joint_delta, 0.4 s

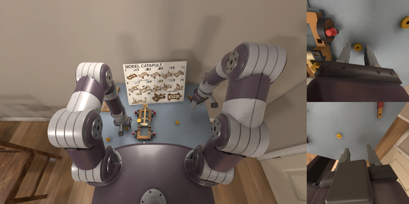R joints 12 17 25 109 1 30 -44, 395 -260 171, 0 1 -100, 52 -85 -1, 53. L joints -2 23 52 107 10 -1 -14, 310 182 25, -1 0 -100, 9 100 0, 41. Torso joints 744. Base. Head 0 57. Camera 12 0 806, 54 0 -84, 0 -100 0

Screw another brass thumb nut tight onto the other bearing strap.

R500499500501500500500500 L499505526473488493511500 B500500500
